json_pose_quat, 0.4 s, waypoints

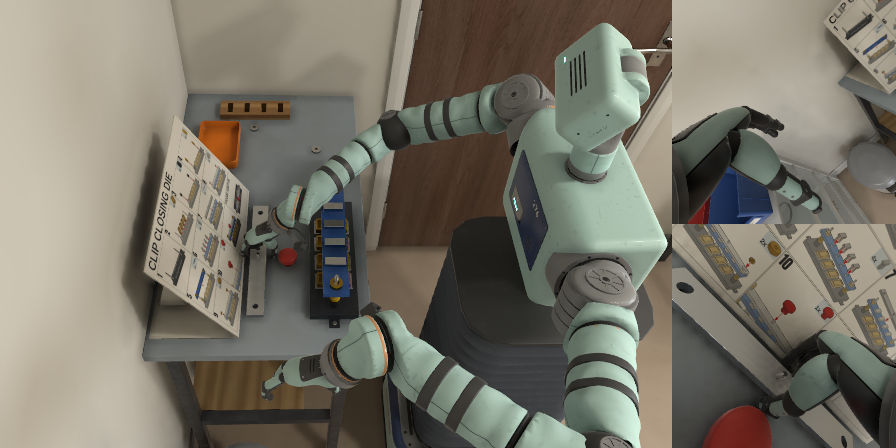R 601 -140 14, 0 0 -100, 100 0 0, 30, tips 13 10 105, 13 68 106, 5 36 62. L 498 321 323, 0 0 -100, -100 0 0, 81, tips 13 10 103, 18 -89 104, 3 -90 105. Base. Camera 504 681 1195, -6 -61 -79, -100 3 5
{"right": {"position": [0.601, -0.140, 0.014], "rotation": [0.001, 0.706, 0.709, 0.002], "gripper": 0.030, "thumb": [0.013, 0.010, 0.105], "index": [0.013, 0.068, 0.106], "middle": [0.005, 0.036, 0.062]}, "left": {"position": [0.498, 0.321, 0.323], "rotation": [0.001, 0.707, -0.707, -0.001], "gripper": 0.081, "thumb": [0.013, 0.010, 0.103], "index": [0.018, -0.089, 0.104], "middle": [0.003, -0.090, 0.105]}, "base": [0.000, 0.000, 0.000]}

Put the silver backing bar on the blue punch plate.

{"right": {"position": [0.600, -0.140, 0.013], "gripper": 0.022, "thumb": [0.013, 0.016, 0.105], "index": [0.013, 0.065, 0.105], "middle": [0.005, 0.036, 0.063]}, "left": {"position": [0.498, 0.322, 0.323]}}
